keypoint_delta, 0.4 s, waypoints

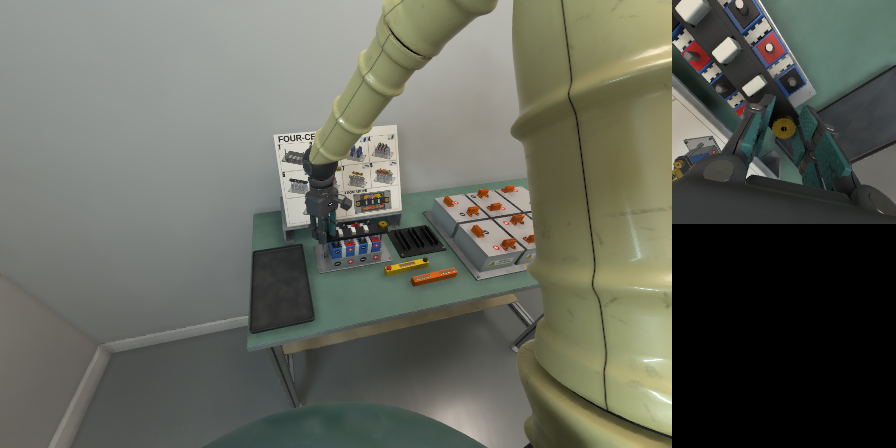R -37 504 552, 1 100 0, -63 1 -77, 33. Base. Camera 627, 0 65 76, 100 0 0

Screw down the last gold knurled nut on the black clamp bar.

R498500500471500511528499488 B500500500
